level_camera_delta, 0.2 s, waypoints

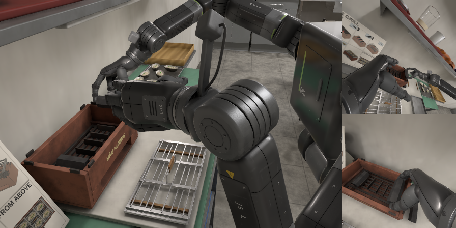R -185 373 763, -9 88 -46, -98 0 21, 75, tips 15 3 125, 24 93 126, 7 93 125, -10 43 56, -22 42 51. L -40 195 455, -2 23 97, 100 -8 4, 96, tips 15 12 123, 21 -106 124, 4 -106 125, -13 -107 122, -28 -104 102. Base. Camera 1397, -1 49 87, 100 1 0

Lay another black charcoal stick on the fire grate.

R474519448501503501485t501521500i499491500m500489499r500500500l500500500 L500500499500500500500m500500500 B500500500
